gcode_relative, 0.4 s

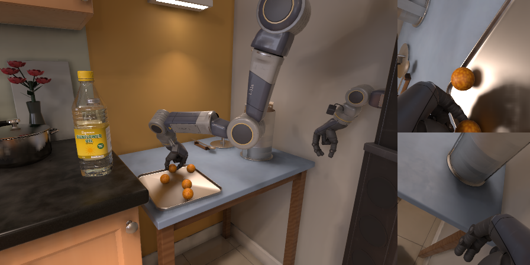R 258 -104 107, -16 -5 -99, 95 26 -17, 25, tips 15 26 124, 23 67 125, 6 67 125, -10 40 66, -21 39 59. L 411 463 24, 30 33 -90, -40 90 19, 18, tips 15 -23 125, 15 -70 126, 6 -43 74, -10 -40 66, -22 -39 60. Base. Camera -450 499 403, 95 -16 -26, -17 -99 0

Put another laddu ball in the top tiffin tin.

T1 G91 G1 X0.0 Y0.0 Z0.0 A0.0 B0.0 C0.0 S25.3
T2 G91 G1 X0.1 Y-0.1 Z7.0 A0.0 B0.0 C0.0 S1.7
T2 M100 (thumb) 0.1 -3.2 -1.0
T2 M100 (index) 0.2 3.3 -1.0
T2 M100 (middle) 0.1 -0.1 -4.4
T2 M100 (ring) 0.2 0.2 -5.0
T2 M100 (little) 0.6 0.7 -4.3
